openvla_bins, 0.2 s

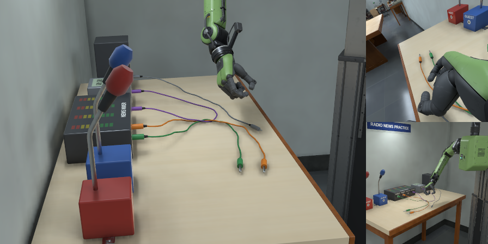R 193 -79 1359, 72 69 -3, -50 49 -72, 14, tips 17 26 106, 17 67 108, 6 43 74, -10 40 66. Base. Camera 1361, -3 -92 -38

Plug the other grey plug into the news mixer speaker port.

133 128 125 123 131 128 38 128 128 128 128 128 128 128 128 128 128 128 128 128 128 128
